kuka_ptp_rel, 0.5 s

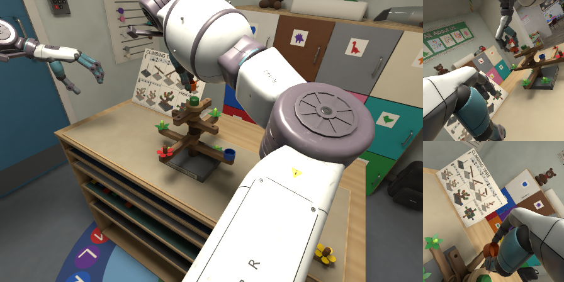R joints 145 12 -84 77 -110 86 -140, 864 117 302, 9 -25 -97, 94 35 0, 20, tips 22 31 153, 23 86 155, 8 55 78. L joints 131 83 -78 93 127 -55 -39, 747 488 243, 30 -29 -91, -66 62 -42, 74, tips 22 -11 153, 34 -105 155, 9 -105 155. Torso joints 269. Base. Camera 277 -255 572, 73 34 -59, 46 -88 7

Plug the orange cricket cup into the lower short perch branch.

R: PTP_REL {A1 -1.10, A2 -1.07, A3 -0.83, A4 4.83, A5 -1.10, A6 0.40, A7 4.84}
R: GRIP(4.3)
L: PTP_REL {A1 -0.02, A2 0.04, A3 0.00, A4 -0.02, A5 0.07, A6 0.00, A7 -0.07}
